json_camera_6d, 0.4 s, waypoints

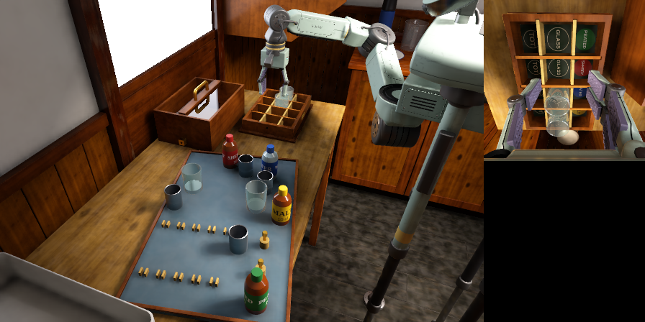R 113 -255 1231, 1 80 59, -93 -21 30, 68. Base. Camera 665, -1 -80 -59
{"arm": {"position": [0.113, -0.255, 1.231], "rotation": [-0.365, 0.557, -0.746, -0.931, -0.209, 0.299], "gripper": 0.068}, "base": [0.000, 0.000, 0.000]}

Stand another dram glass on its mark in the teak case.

{"arm": {"position": [0.032, -0.187, 1.126], "rotation": [-0.364, 0.555, -0.748, -0.931, -0.208, 0.299], "gripper": 0.068}, "base": [0.000, 0.000, 0.000]}
